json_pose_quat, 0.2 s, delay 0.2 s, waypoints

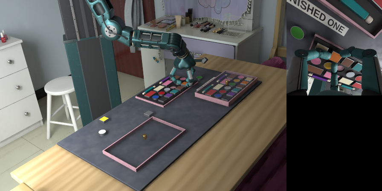R 181 401 26, 0 1 -100, 58 -82 -1, 29, tips 0 -19 133, 22 12 137, -22 13 137. Base. Camera 1492 -46 730, -87 16 -47, 23 97 -10
{"arm": {"position": [0.181, 0.401, 0.026], "rotation": [0.004, -0.953, -0.302, 0.000], "gripper": 0.029, "thumb": [0.000, -0.019, 0.133], "index": [0.022, 0.012, 0.137], "middle": [-0.022, 0.013, 0.137]}, "base": [0.000, 0.000, 0.000]}

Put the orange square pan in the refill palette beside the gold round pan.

{"arm": {"position": [0.181, 0.401, 0.027], "rotation": [0.003, -0.953, -0.303, -0.003], "gripper": 0.028, "thumb": [0.000, -0.024, 0.135], "index": [0.020, 0.011, 0.135], "middle": [-0.020, 0.011, 0.134]}}
